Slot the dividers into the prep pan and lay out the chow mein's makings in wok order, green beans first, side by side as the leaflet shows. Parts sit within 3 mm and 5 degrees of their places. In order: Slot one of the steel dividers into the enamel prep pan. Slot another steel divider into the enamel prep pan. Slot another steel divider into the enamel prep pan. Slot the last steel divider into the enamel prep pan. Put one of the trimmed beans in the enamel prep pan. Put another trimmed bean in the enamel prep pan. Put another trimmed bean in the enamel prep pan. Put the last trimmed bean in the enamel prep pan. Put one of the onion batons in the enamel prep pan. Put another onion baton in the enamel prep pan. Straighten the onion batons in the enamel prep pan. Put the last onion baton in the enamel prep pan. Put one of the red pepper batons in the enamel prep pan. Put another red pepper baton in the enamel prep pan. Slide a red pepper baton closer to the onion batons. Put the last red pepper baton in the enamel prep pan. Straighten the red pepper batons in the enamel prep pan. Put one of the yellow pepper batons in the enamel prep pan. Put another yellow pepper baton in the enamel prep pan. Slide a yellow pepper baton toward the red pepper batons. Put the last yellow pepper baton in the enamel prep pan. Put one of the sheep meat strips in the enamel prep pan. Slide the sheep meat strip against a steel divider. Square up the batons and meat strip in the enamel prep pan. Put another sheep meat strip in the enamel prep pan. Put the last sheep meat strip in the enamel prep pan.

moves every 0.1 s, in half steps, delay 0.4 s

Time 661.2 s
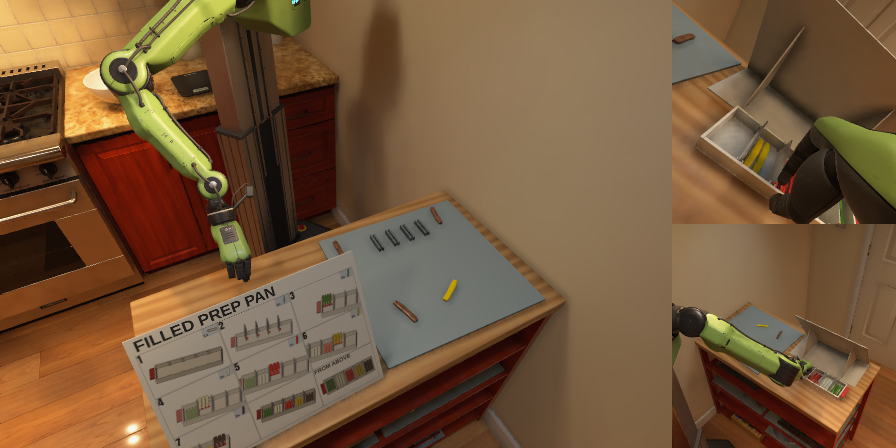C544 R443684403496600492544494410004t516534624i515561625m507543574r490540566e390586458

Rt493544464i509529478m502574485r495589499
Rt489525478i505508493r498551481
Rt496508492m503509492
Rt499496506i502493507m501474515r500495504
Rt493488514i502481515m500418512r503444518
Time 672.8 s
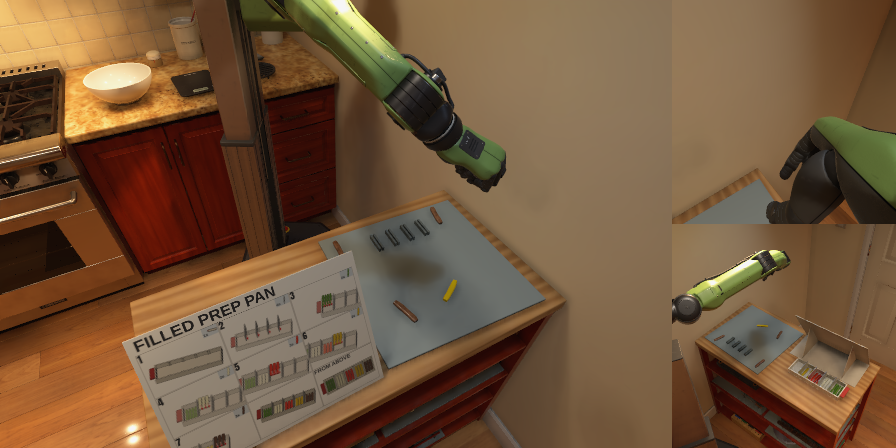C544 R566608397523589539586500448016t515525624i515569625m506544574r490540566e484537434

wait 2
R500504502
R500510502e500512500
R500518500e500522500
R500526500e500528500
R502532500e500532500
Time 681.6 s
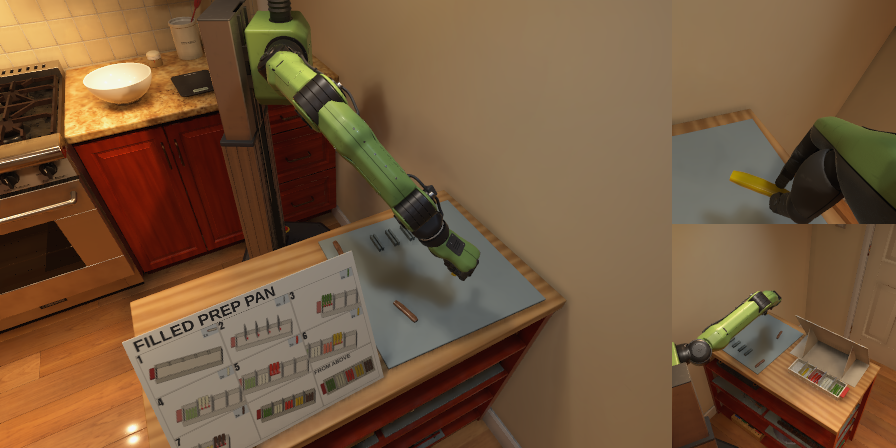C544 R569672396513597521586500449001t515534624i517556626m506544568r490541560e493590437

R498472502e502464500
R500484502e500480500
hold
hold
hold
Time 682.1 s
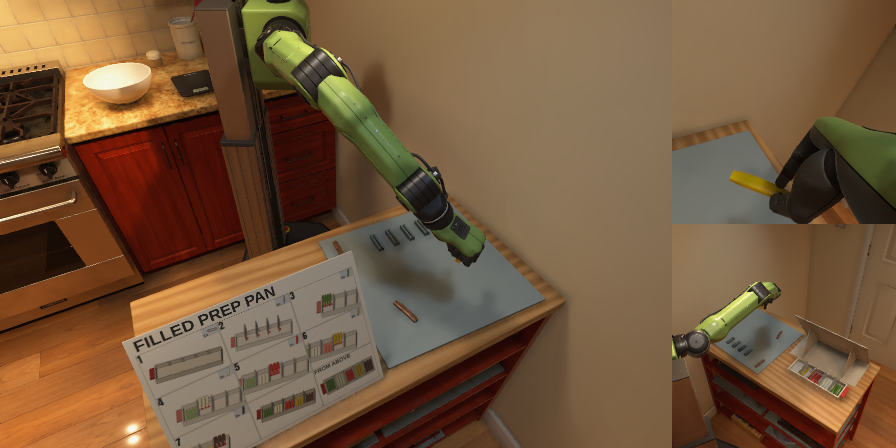C544 R569662397512597521585500448001t515534624i517556626m506544568r490541560e493578437

R500498500
hold
R498498502502500500500
R494494503506498499500
R487488507510494499500
R481482510516492500500
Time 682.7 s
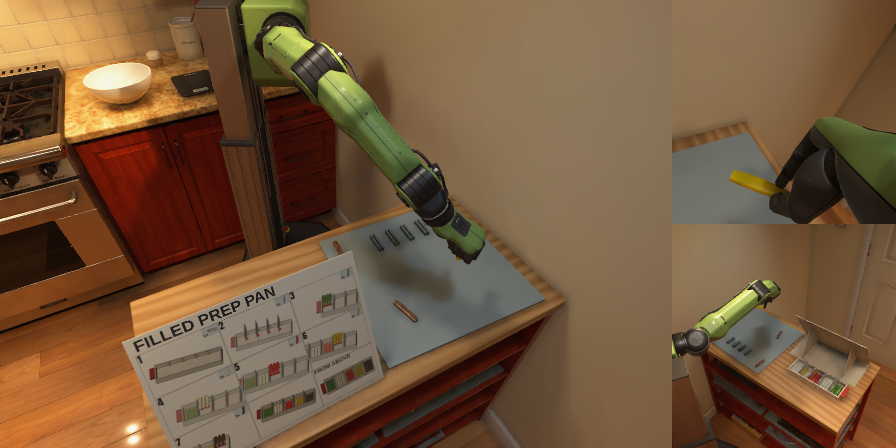C544 R569661397512597521585500448001t515534624i517556626m506544568r490541560e493577437

R474476513522490498500
R466472520526486499500
R461468524528482499500
R457466525528480499500
R457464527528480499500
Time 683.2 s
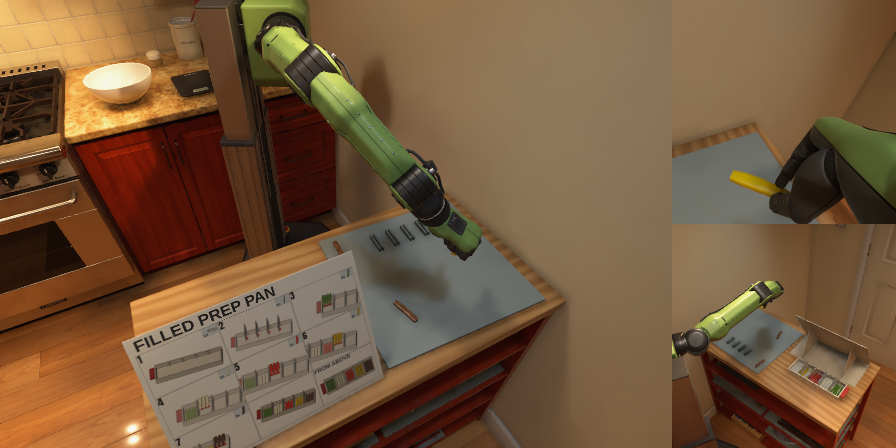C544 R565657399512594533588506453001t515534624i517556626m506544568r490541560e489578435

R455464527526478501500t502505499i501494498
R452464529526478501500t502506499i501493498m500500499r500500499
R450464531526476501500t502507498i501492497
R448464530526476501500t501508498m500500498r500501498
R447464528524476499500r500501498
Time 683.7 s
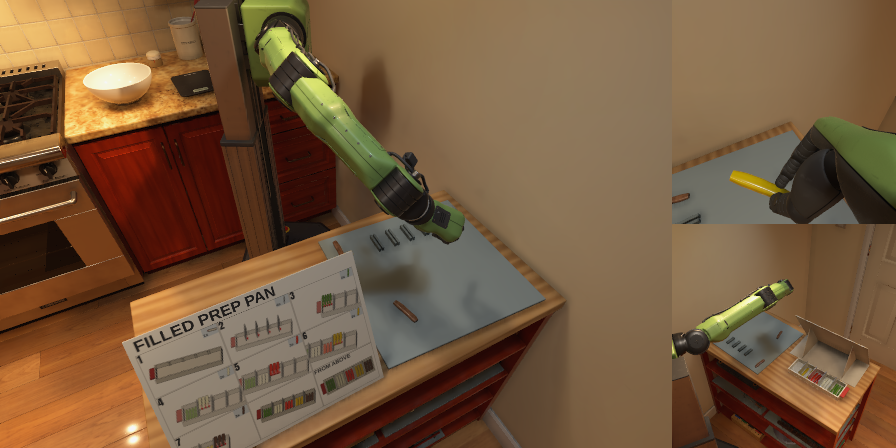C544 R555649406505583555595514471001t515534624i517556626m506544568r490541560e483580434

R445462528524476499500m500501498
R445462528524474499500
R445464528524474499500
R443464526525476497500
R443466524525476497500
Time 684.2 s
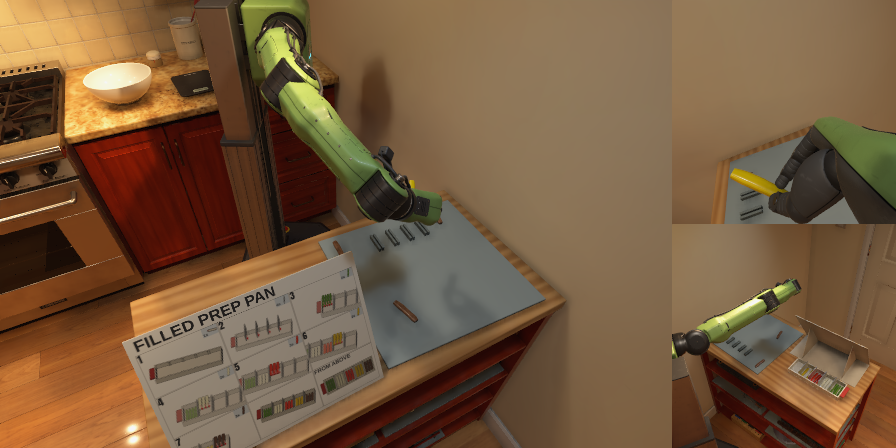C544 R539638415489566574598517499001t516534624i517555625m506544566r490542558e478582432

R447468522523478496500
R456472517519480496500
R462478514516484498500
R471484511512488497500t501507498i501494498
R479488508508490499500t500505499i500496499m500499501r500500501
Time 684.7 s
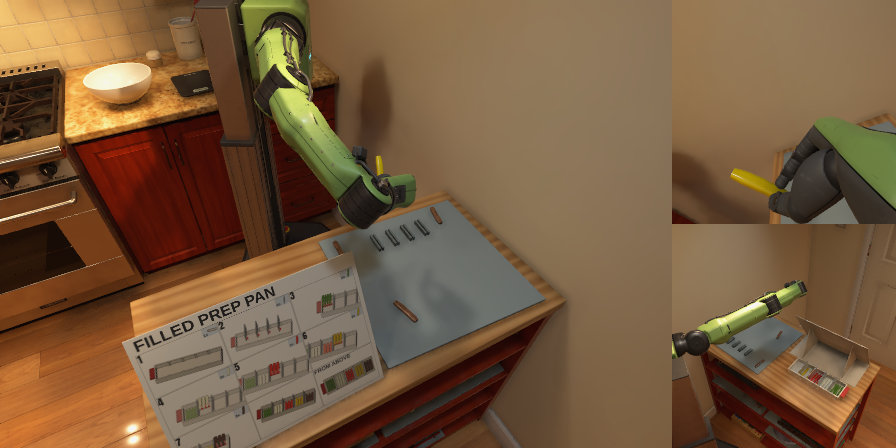C544 R523628421474550583596512524001t516534624i517555625m506545565r490542558e475585431

R487492507506494501500m500499502r500499501
R496496504r500499502
Rm500500502
hold
hold
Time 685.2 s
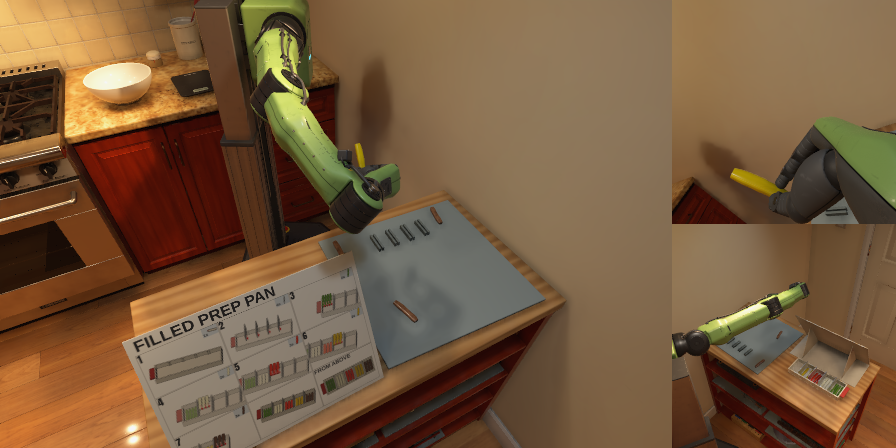C544 R515623423466542584593507535001t515534625i516556626m506544566r490542558e474586431

hold
hold
R502500502
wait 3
B500500495
B500500482
B500500464
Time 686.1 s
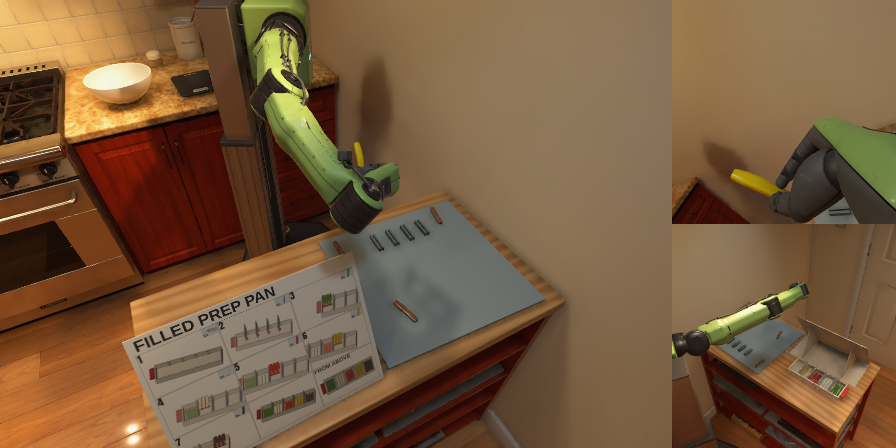C544 R516623423465541584593507535001t515534625i516556626m506544568r490541560e474586431

R496500500500500498500 B500500449
R494500497 B500500443
B500500447
B500500459
B500500477
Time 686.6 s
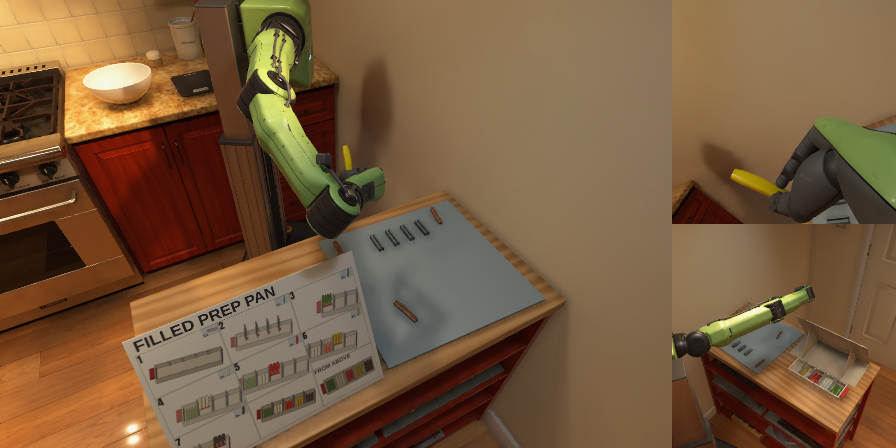C544 R502623418474541587596506526001t515534625i516556626m506544568r490541560e461586429

R506500503
R506500503
hold
hold
hold
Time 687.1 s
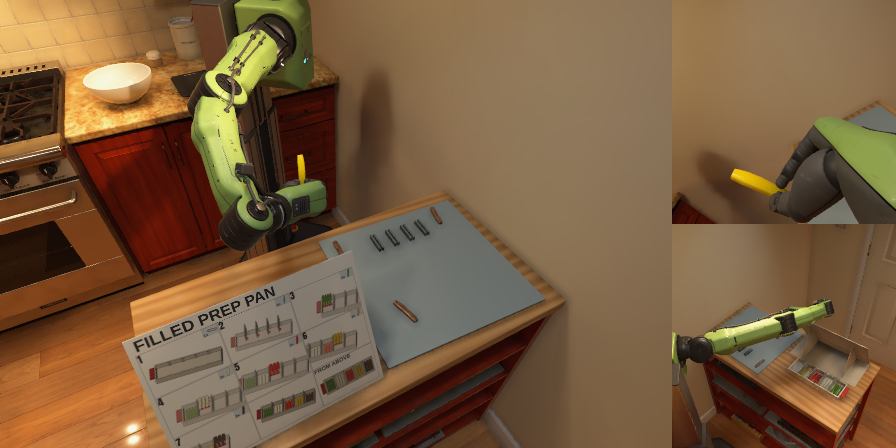C544 R483623412486541590599506513001t515534625i516556626m506544568r490541560e444586429

R498506498496500498500
R497514494493500493500
R493524491489502491500
R489532487483502486500
R486542482478502483500
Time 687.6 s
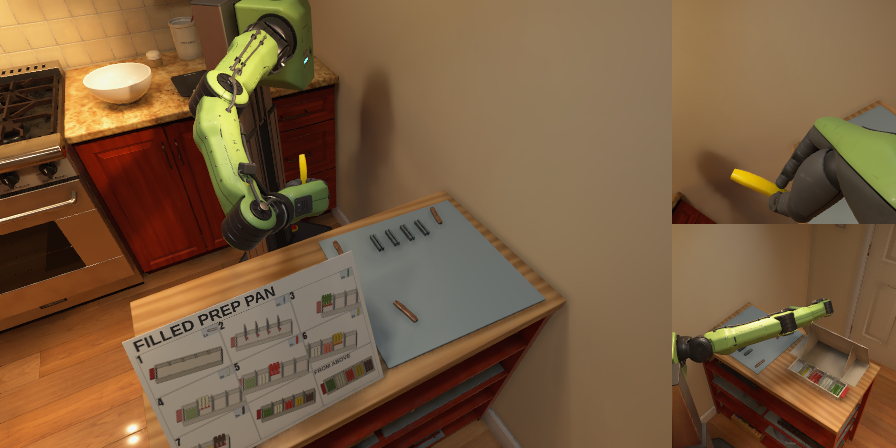C544 R484624412485543589599505514001t515534625i516556626m506544568r490541560e445586429

R482548478474500483500
R480552478470500483500
R481554476470500483500
R479554475470498485500
R477552475469496487500
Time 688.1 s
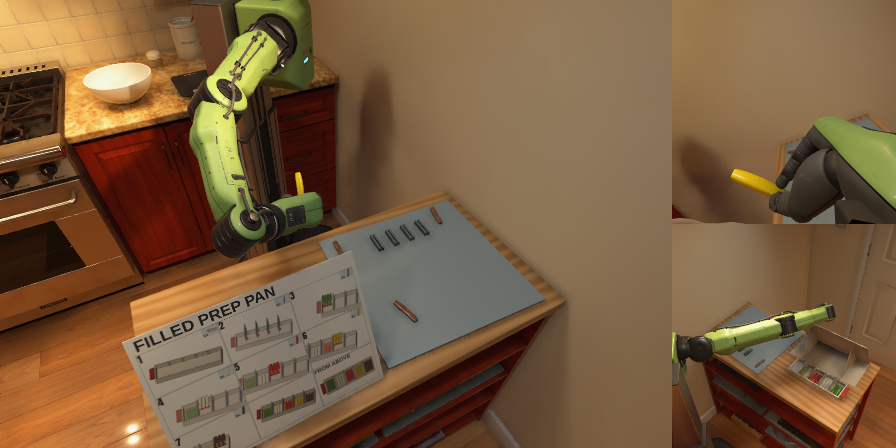C544 R481634408493559581599494513001t515534625i516556626m506544568r490541560e443589429

R477552475467494488500
R475552475467494490500
R475550475467494490500
R475552475467492492500
R472552477466490494500
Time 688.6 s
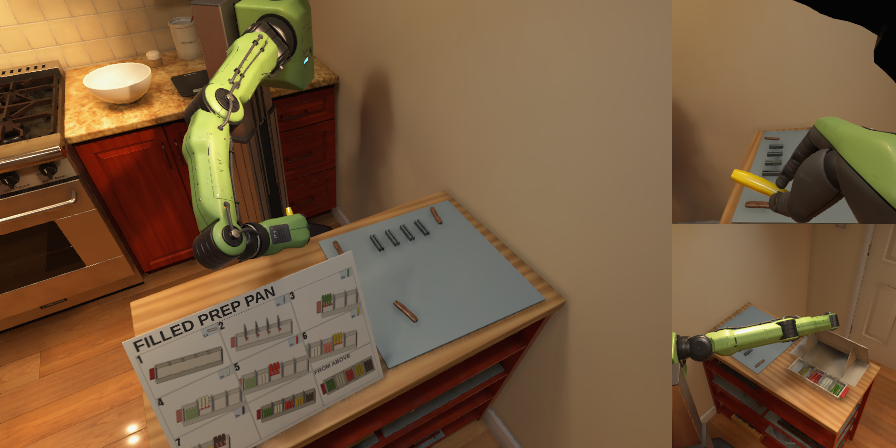C544 R475650400501580560597484518001t515534625i516556626m506544568r490541560e441593430

R472550477468490494500
R472550477468490496500
R470550477468490496500
R470546477470488499500
R472540479472488499500
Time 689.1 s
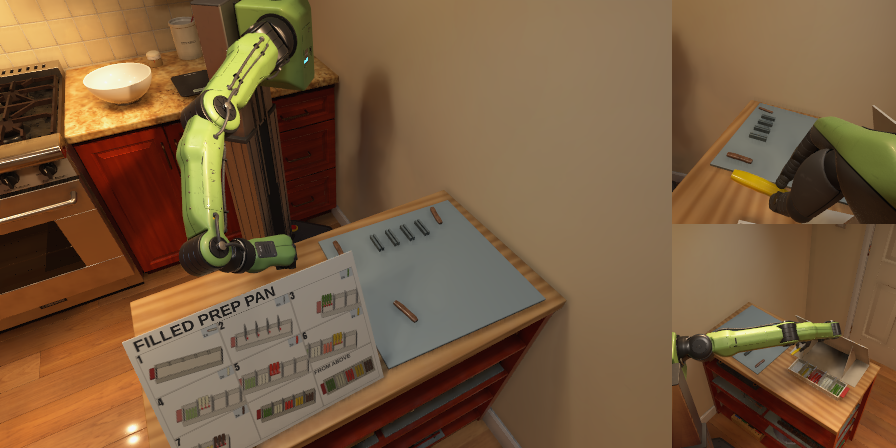C544 R468665392505594534594485531001t515534625i516556626m506544568r490541560e438596430

R478534483476490499500
R483528486482494500500
R487520490486496500500
R491512493490496501500
R496506498
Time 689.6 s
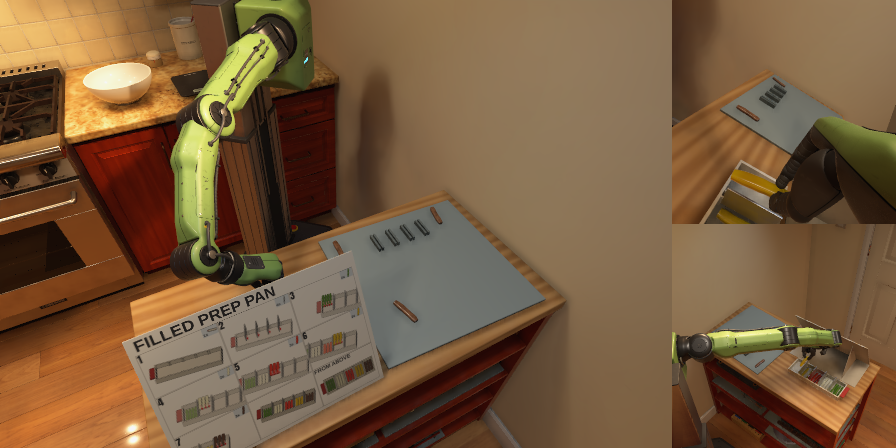C544 R461677386504600508590493543001t515534625i516556626m506544568r490541560e435598431

hold
R500500500t500504499i501494498r500500501
hold
hold
hold
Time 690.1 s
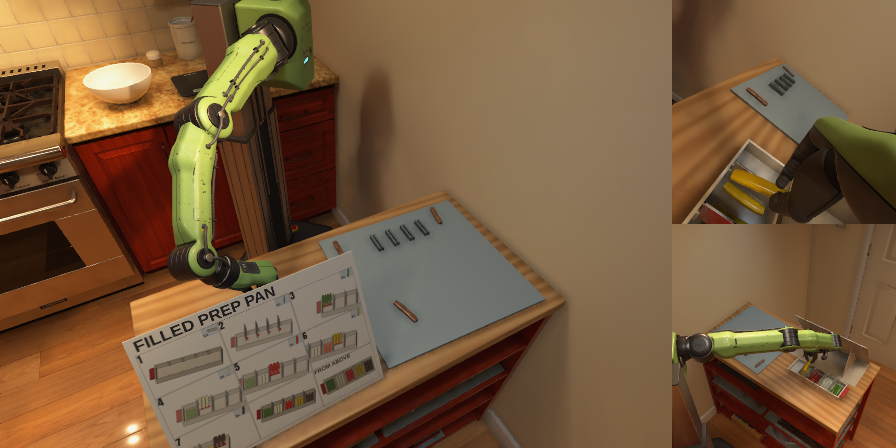C544 R459680384504600500589496546001t515534625i516556626m506544568r490541560e434599431

R500498500
R498498500
hold
hold
hold
R502494502
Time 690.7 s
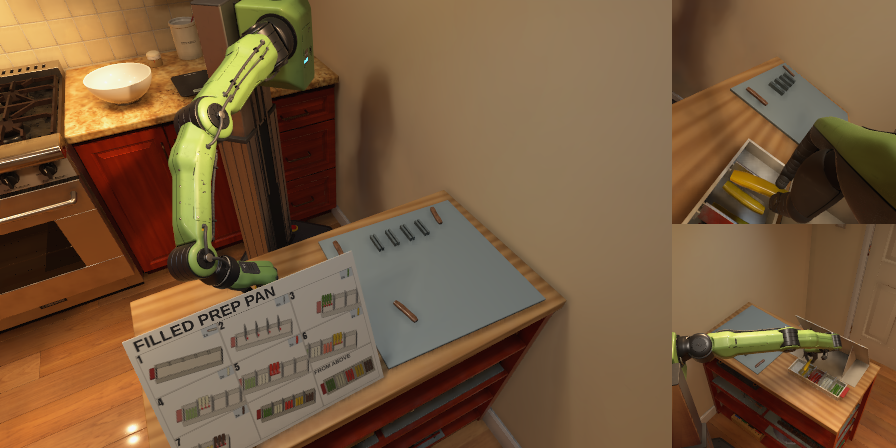C544 R458680384504600500589496546001t515534625i516555626m506544568r490541561e434599431

R502482502e500482500
R500466500e500468500
R500456500e500460500
R500460502e500458500
R500472502e498470500
hold
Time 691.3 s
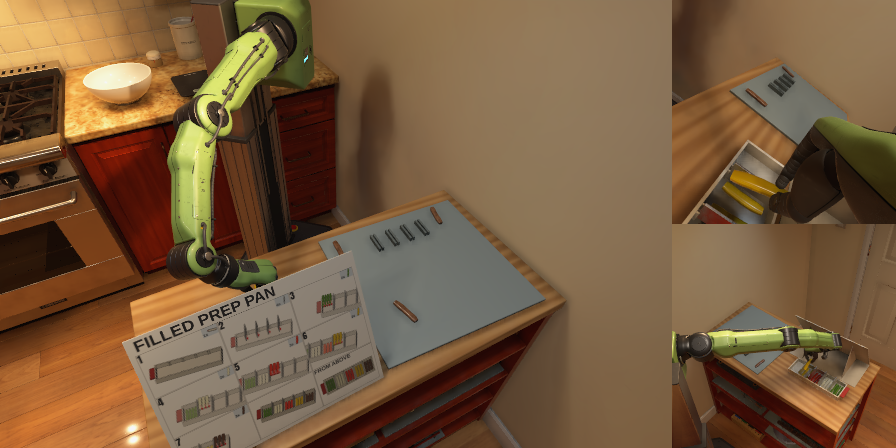C544 R458678384504600500589496546001t515534625i516555626m506544568r490541561e434595431

hold
hold
hold
R502498502
R502502502
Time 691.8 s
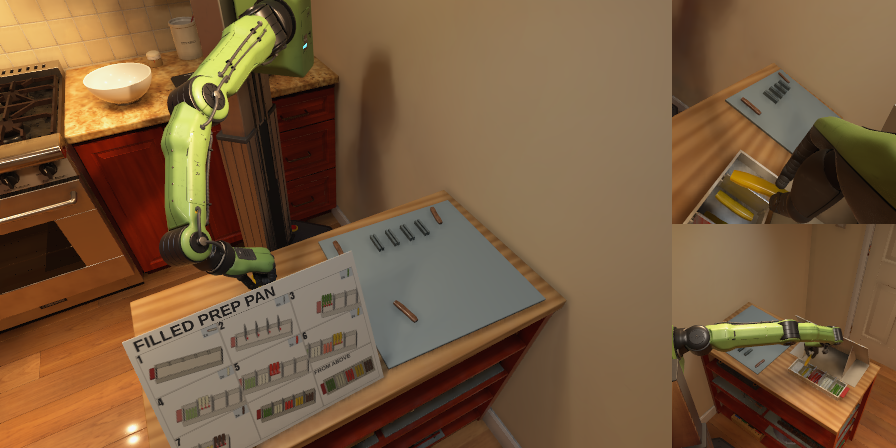C544 R458670384504600500589496546001t515534625i516555626m506544568r490541561e434589431

R500510502496500498500
R498522502492500495500
R496536502489502491500
R496546504485502490500
R499546506485502490500
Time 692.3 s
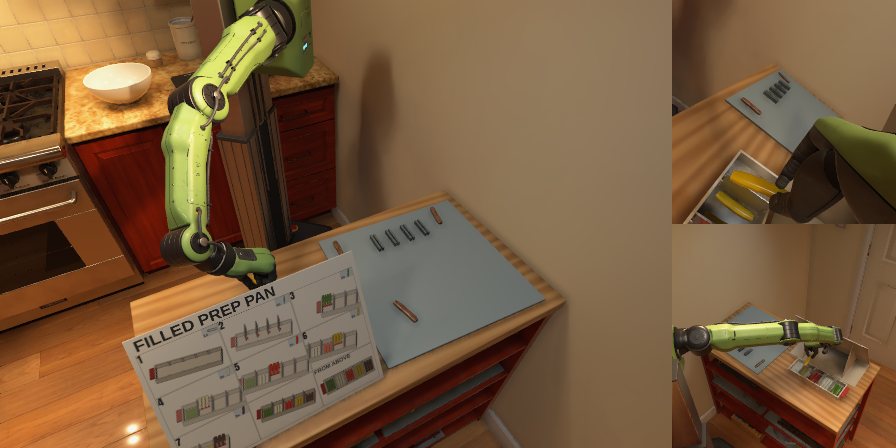C544 R458671384505600499589496546001t515534625i516555626m506544568r490541561e433589431

R501540506487502492500
R502530504489502495500
R502520504492502495500
hold
hold
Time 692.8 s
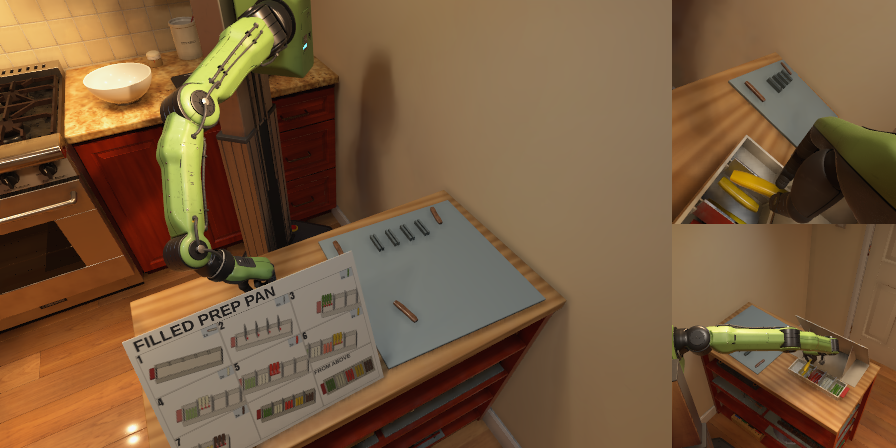C544 R458682384513598487589495545001t515534625i516555626m506544568r490541561e427594434

hold
R500506500e500506500
R500520500e500520500
R500536500e500534500
R500542500e500542500
R500538500e502538500
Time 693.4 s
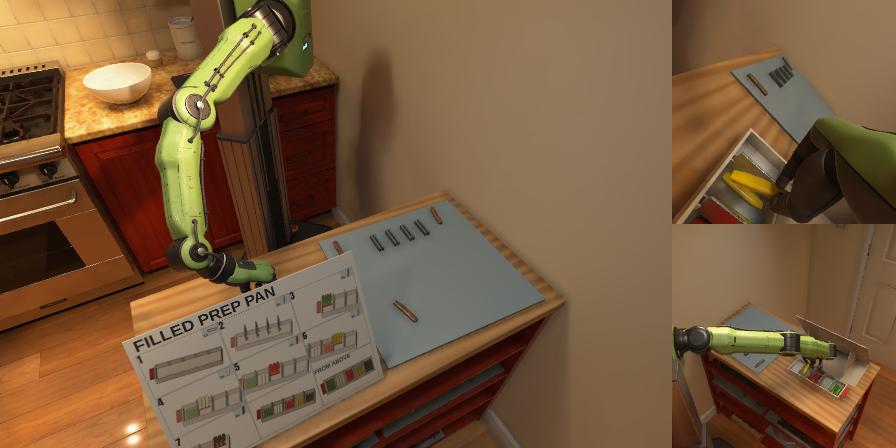C544 R458685385515598484589494545001t515534625i516555626m506544568r490541561e425596435

R500524500e502524500
hold
hold
hold
hold
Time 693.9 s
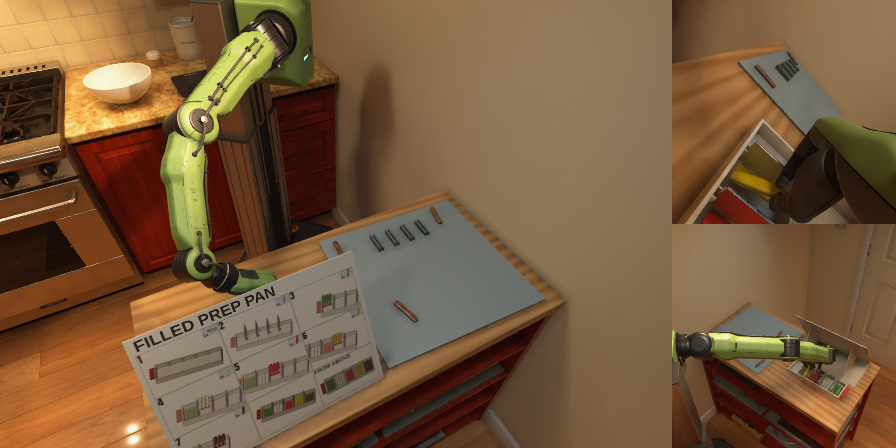C544 R458695385514598484589494545001t515534625i516555626m506544568r490541561e425605435

R500500500t501504499i501496499
Rt500502500i500499500
Rt500499500i500501500
Rt500498500i500502500
Rt500497500i500503500
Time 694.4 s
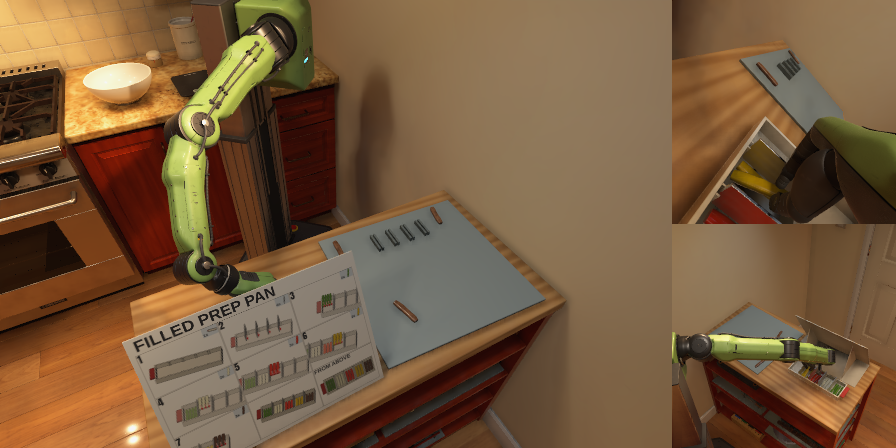C544 R458695385514598484589494545001t515534625i516555626m506544568r490541561e425605435

hold
Rt500499500i499503500m500500502r500500501
Rt500502500r500499503
Rm500500502r500499504
Rm500500502r500499504
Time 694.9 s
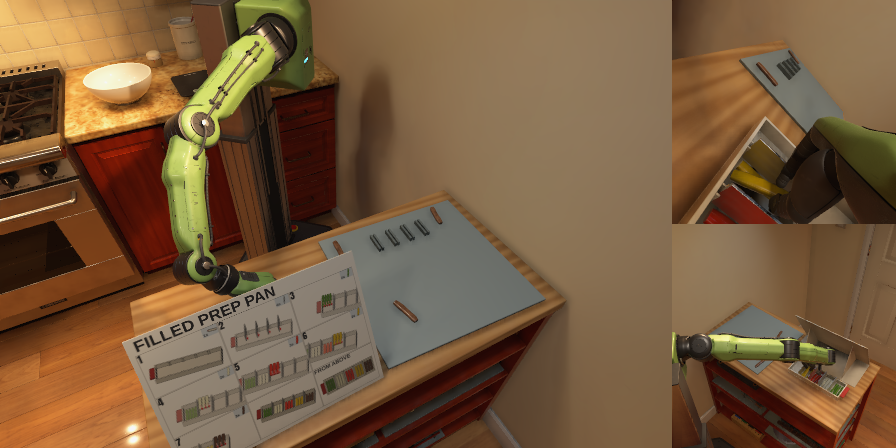C544 R458695385514598484589494545005t515531625i516558626m506544568r490541561e425605435

Rm500500502
Rm500500502
Rm500500502
R500498500t500498499i500503499
R500490500504498502500t500492499i499510499m500500502
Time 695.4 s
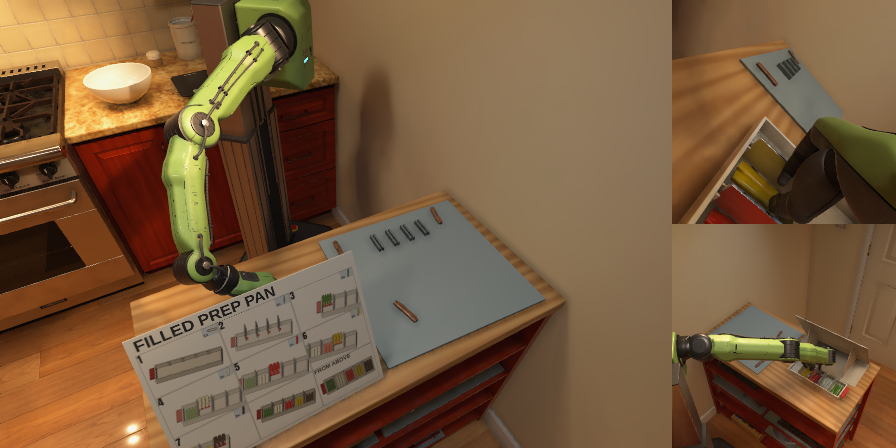C544 R458695385514598484589494545004t515533625i515560626m507544571r490540565e425605435

R500476498508496503500t500492500i499512499
R504462498514496504500t500494500i499509500m500499501
R508452503518496504500i500503500
R520454518524496505500i500499501
R538464536529496507500i500498501
R553480552531496508500
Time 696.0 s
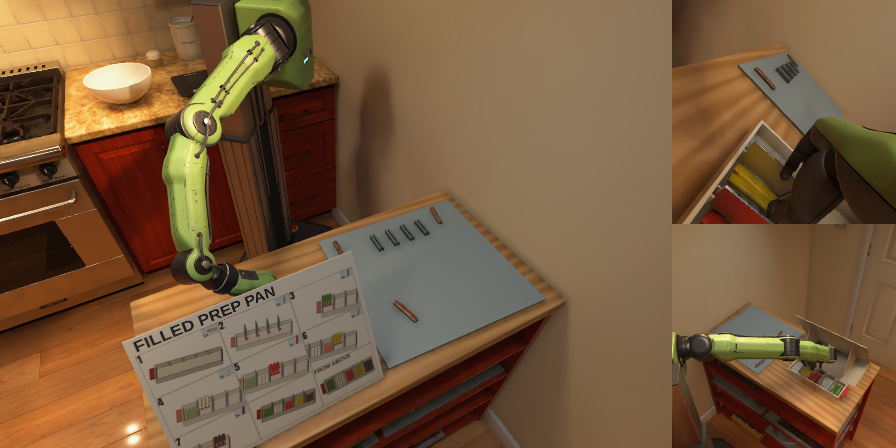C544 R458690385513599489589493546017t515525624i515571625m507544574r490540566e428603434

R559494565531496508500
R558498571531496510500
R558498573529496511500
R558500575527498511500
R558500575525498513500
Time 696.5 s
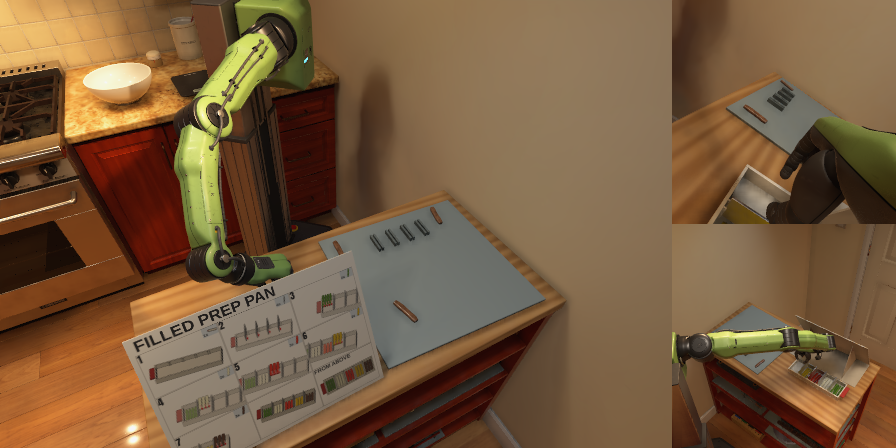C544 R469683396507598516587487547017t515525624i515570626m507543574r490540566e435598431

R563496569519500514500
R570494562513500513500
R570492554509502513500
R567492550505504513500
R558492541501504510500
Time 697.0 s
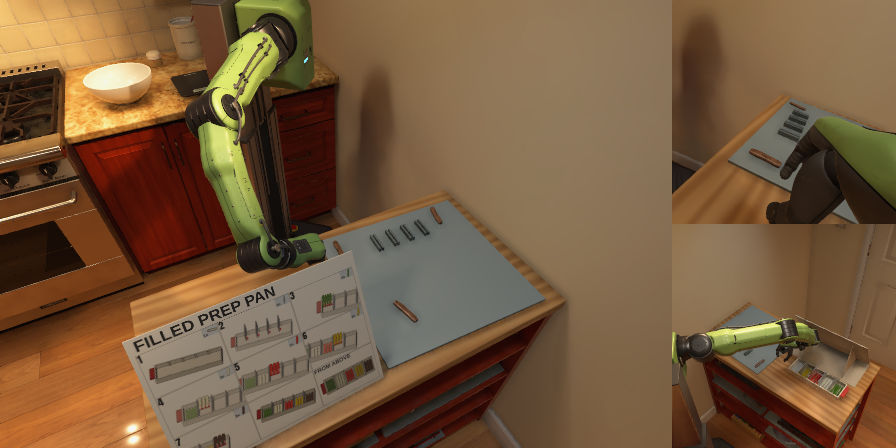C544 R485682417494592539588487545017t515525624i515569626m507543574r490540566e443593429

R547494533499504508500
R533496526
R522496519500502502500
R511498509
hold
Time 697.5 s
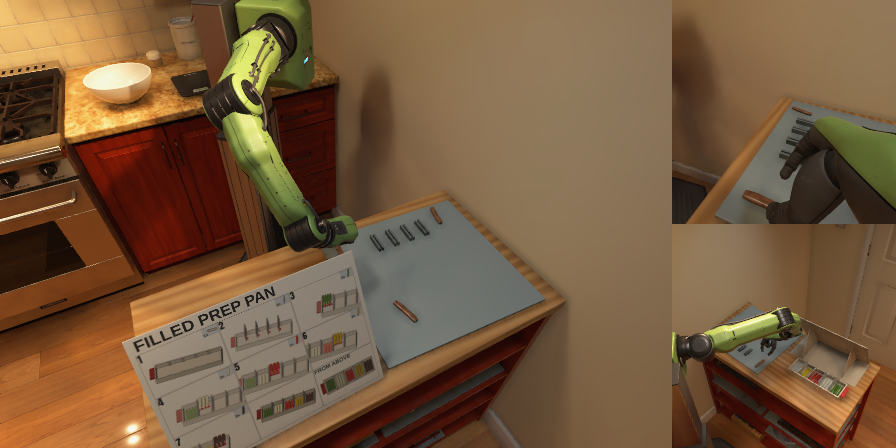C544 R501680430484589542590496542017t515525624i515569626m507543574r490540566e453586429

R500500502500500500500
hold
R500500500
R500506500498502500500
R500516500494502497500
R500528502489504495500
R500536502485506494500
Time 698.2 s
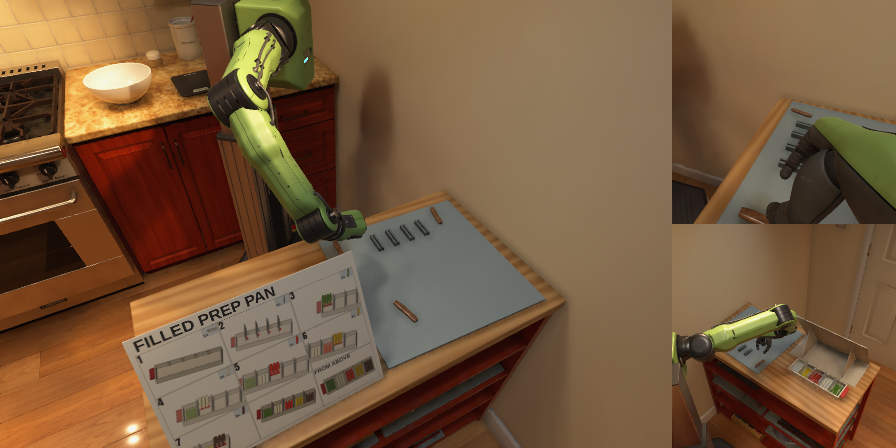C544 R504680433484589542591497542017t515525624i515569626m507543574r490540566e454585429

R500542502481506494500
R498544502478506496500
R498538502480506496500
R498530502484504496500
R498522500488502497500
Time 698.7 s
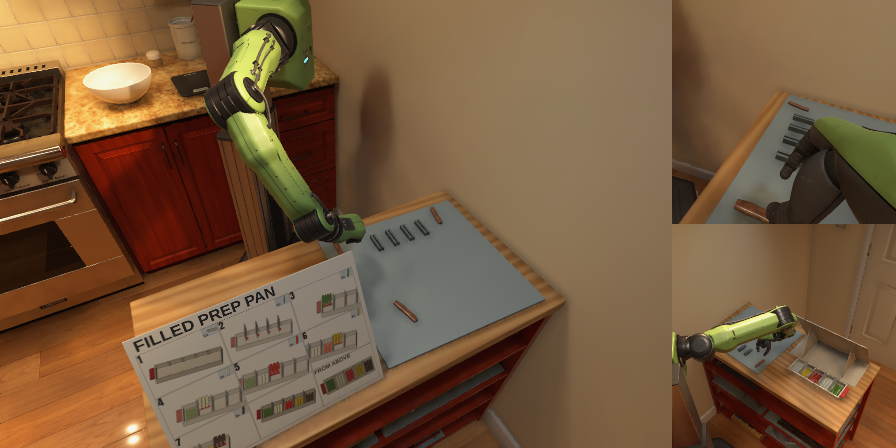C544 R504686433488593536592497539017t515525624i515569626m507543574r490540566e452587429

R498514500490502497500
hold
hold
hold
R500504502
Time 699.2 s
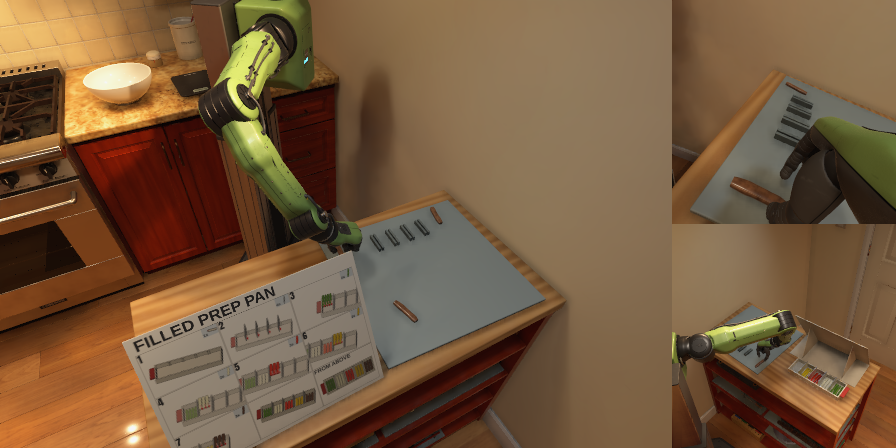C544 R504695432493598520594500535017t515525624i515569626m507543574r490540566e448590429

R500514502e500512500
R500524500e502522500
R500524500e502524500
R500514500e502514500
hold
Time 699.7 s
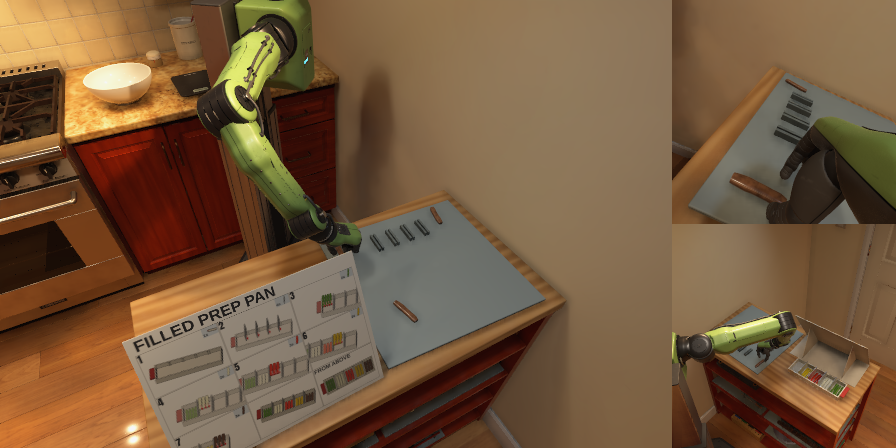C544 R504697432493598518594500535017t515525624i515569626m507543574r490540566e448590429

R500498500
hold
hold
R502502502498498500500
R502502502496496500500
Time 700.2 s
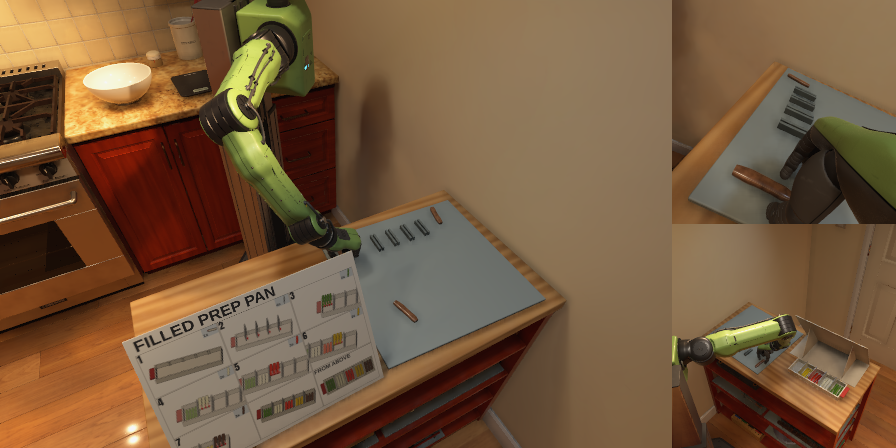C544 R504700432493598518594500535016t515525624i515569626m507543574r490540566e448594429

R502502502496496500500
hold
hold
hold
Rt500504500i500494500
hold
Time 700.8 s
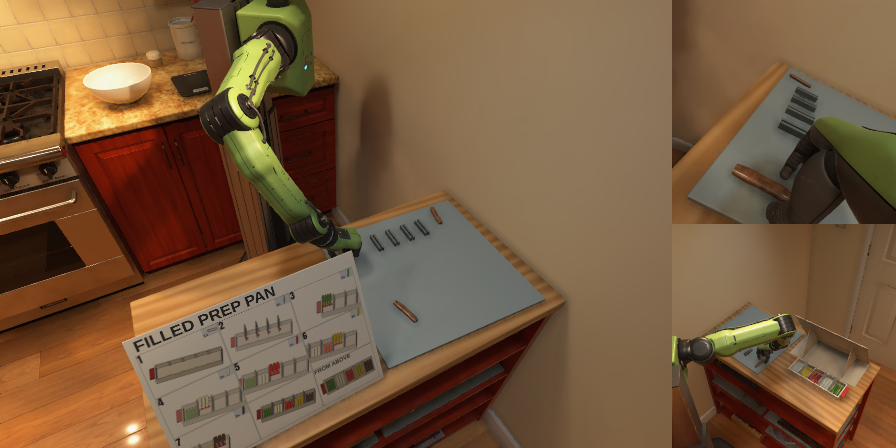C544 R504701432493599516593500537016t515525624i515569626m507543574r490540566e449594429

Rt500504500i500494500
R498502500t500504500i501493499
Rt500504500i501493499
Ri501493500
Rt500504500
Rt500504500i501496500
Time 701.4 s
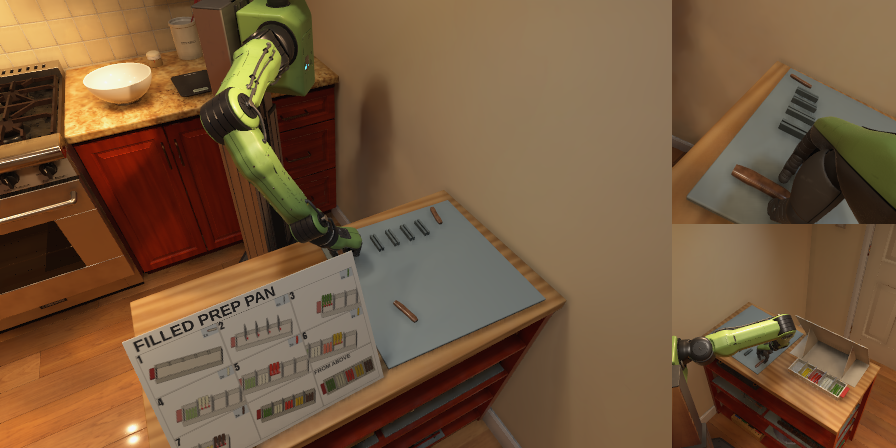C544 R504701432494599516593500537009t515529624i515563626m507543574r490540566e449594429

Rt500501500i500498500
Rt500504498i501494498m500500499
Rt500507498i501492497m500500497r500500497
hold
R500498500502500500500t500508498i501493498m500500497r500500497
R500492500506500501500m500500497r500500497
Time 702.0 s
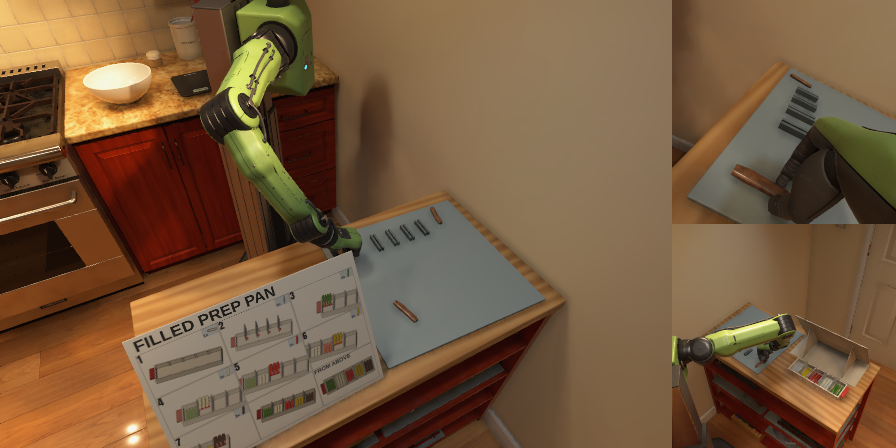C544 R504701432493599516593500537003t515531625i516557626m507543574r490540566e449594429

R500484498512498501500t501508498m500500497
R502474498516498504500m500500497r500500497
R502466498520498504500
R500458498523496507500m500500497r500501498
R500456496521496506500
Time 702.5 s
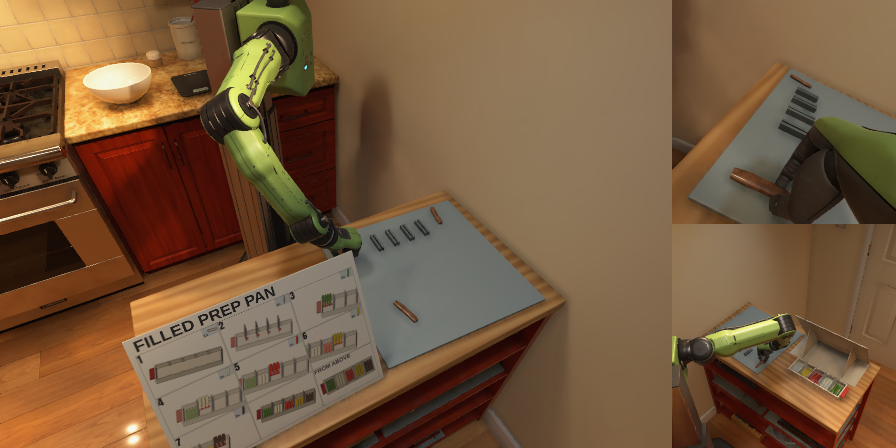C544 R504700432493598519593500537002t515532624i516555626m507543569r490540561e449594429

R502460498519498506500
R500468500515498506500m500501499r500501499
R500476500509498505500
R500486500506498503500
R500494500
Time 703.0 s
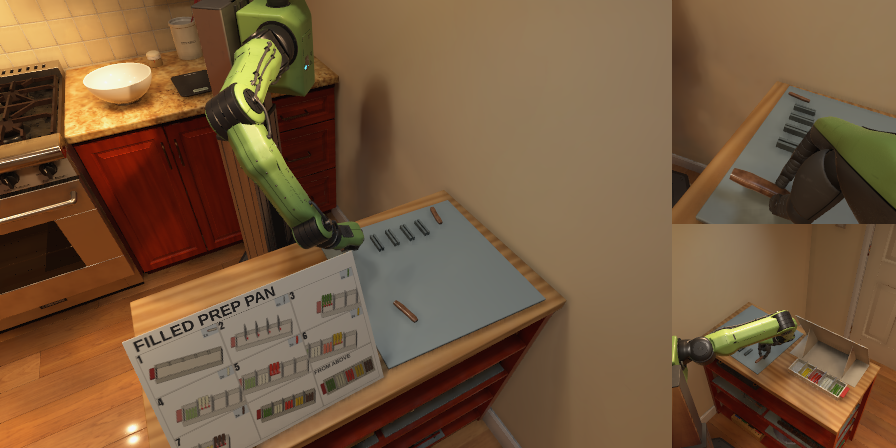C544 R504689432487592537592497539002t515532624i516555626m507544566r490541559e452591429

hold
hold
B500500496
B500500484
B500500468
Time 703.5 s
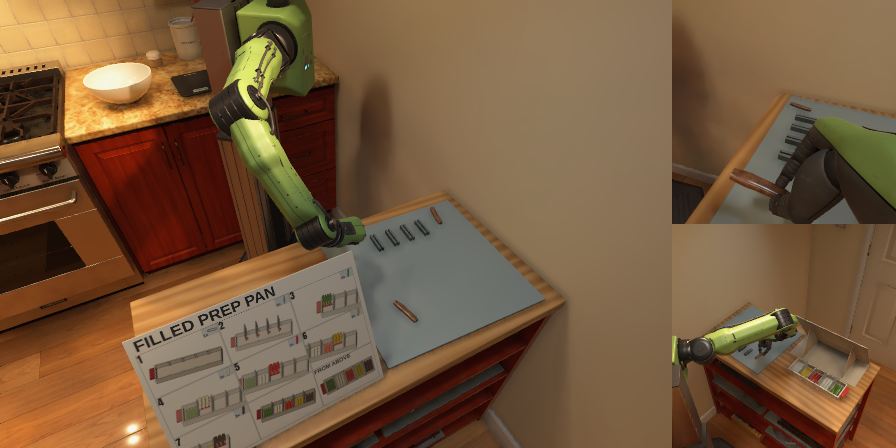C544 R504685432484589543592497540002t515532624i516555626m507544565r490542558e454590429

R496500500 B500500453
R494500499500502500500 B500500441
R496500500 B500500434
B500500432
R500498500500500500500 B500500435
B500500443
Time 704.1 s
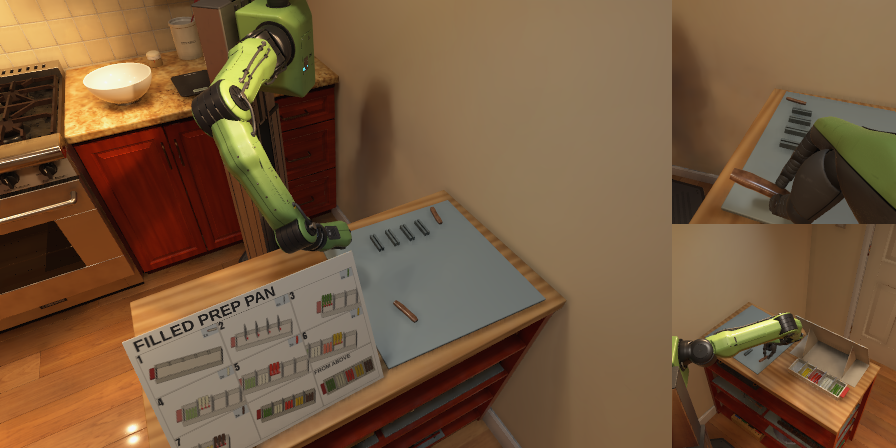C544 R490685427489589544595497530002t515532624i516555626m507544565r490542558e436590429

Rt502508498 B500500454
B500500468
R504500500 B500500484
R506500501
hold
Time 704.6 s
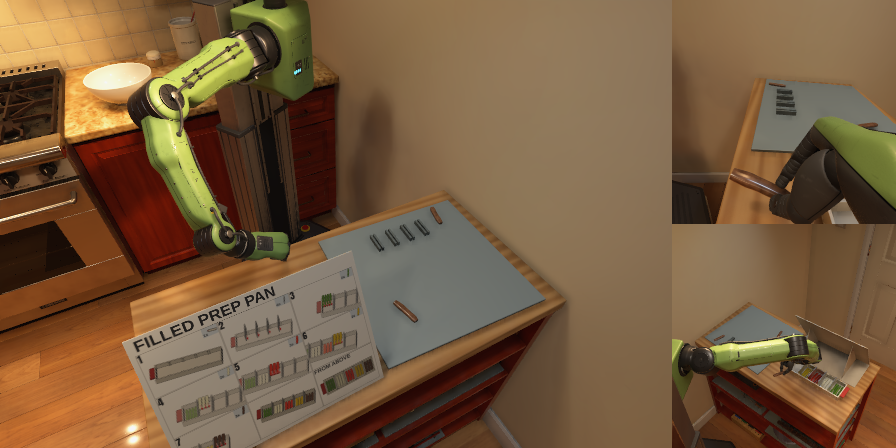C544 R457685421500589546600497506002t515532624i516555626m507544565r490542558e406591436

hold
hold
hold
R505492494498496500500
R510482485494494497500
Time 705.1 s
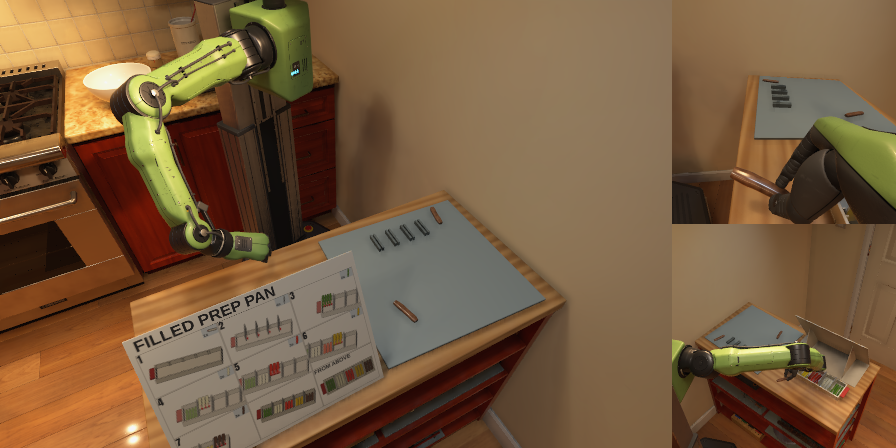C544 R451685421502589546600497501002t515532624i516555626m507544565r490542558e403590437

R517470476492490495500
R521460470489486495500
R527448461485480494500
R531440455482478496500
R534436451478478496500
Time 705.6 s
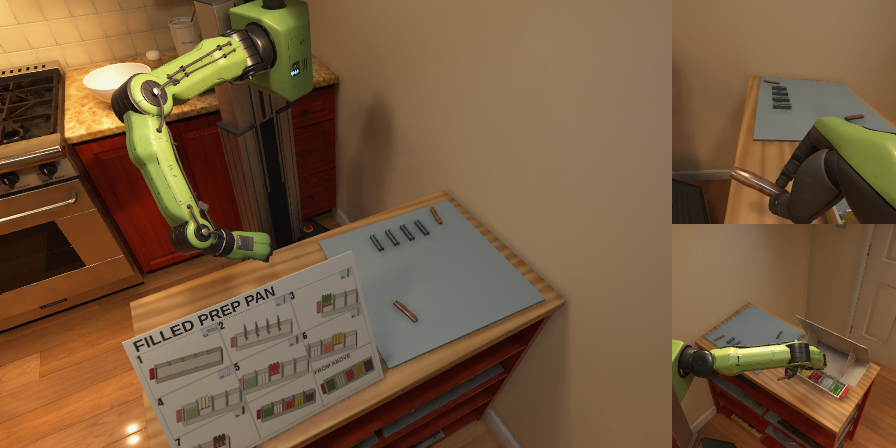C544 R453682419502590543600496505002t515532624i516555626m507544565r490542558e405588437

R535434454478480496500
R533436455478480496500
R533438457476480497500
R532442461478482498500
R530446465480484498500
